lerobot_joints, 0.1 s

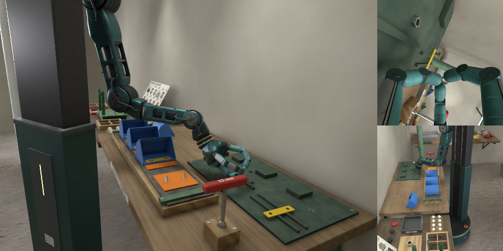R joints 73 6 80 -13 -52 39, 145 -519 923, -20 -95 -26, -22 -21 95, 9, tips 0 -7 135, 13 8 137, -14 8 136. Torso joints 805. Base. Camera -544 -682 1242, 85 45 -26, 48 -88 4
{"j1.pos": 73.3, "j2.pos": 6.1, "j3.pos": 79.5, "j4.pos": -13.2, "j5.pos": -51.8, "j6.pos": 39.1, "grip.pos": 6, "thumb_x.pos": 0.0, "thumb_y.pos": -6.6, "thumb_z.pos": 134.6, "index_x.pos": 13.4, "index_y.pos": 7.8, "index_z.pos": 136.7, "middle_x.pos": -14.1, "middle_y.pos": 8.2, "middle_z.pos": 136.4, "t1.pos": 805.2, "forward.pos": 0.0, "left.pos": 0.0, "turn_left.pos": 0.0}

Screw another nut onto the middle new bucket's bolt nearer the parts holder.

{"j1.pos": 74.6, "j2.pos": 5.1, "j3.pos": 80.9, "j4.pos": -19.4, "j5.pos": -53.9, "j6.pos": 18.8, "grip.pos": 0, "thumb_x.pos": 0.0, "thumb_y.pos": -6.7, "thumb_z.pos": 134.5, "index_x.pos": 9.6, "index_y.pos": 5.8, "index_z.pos": 134.4, "middle_x.pos": -10.2, "middle_y.pos": 6.2, "middle_z.pos": 134.2, "t1.pos": 805.2, "forward.pos": 0.0, "left.pos": 0.0, "turn_left.pos": 0.0}
